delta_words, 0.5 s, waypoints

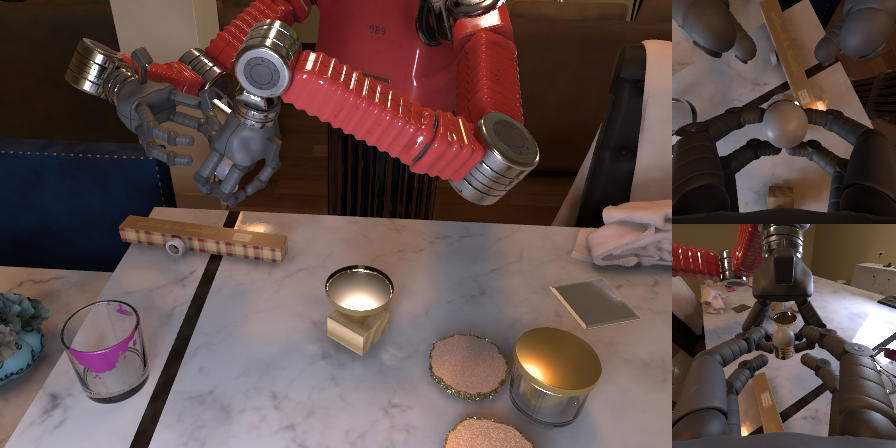R -201 381 763, 79 27 -55, -57 0 -82, 41, tips 18 -29 147, 18 28 147, -18 28 147, -18 -28 147. L -150 447 728, -30 93 21, 57 0 82, 33, tips 18 24 131, 18 -24 131, -18 -9 126, -18 10 126. Camera 610, 0 57 82, 100 -1 0

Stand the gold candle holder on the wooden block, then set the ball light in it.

R right 44 down 14 near 29t500501500i500499500m500499500r500500500 L right 0 tipaway 0 close 14t500491496i500515494m500500499r500500500
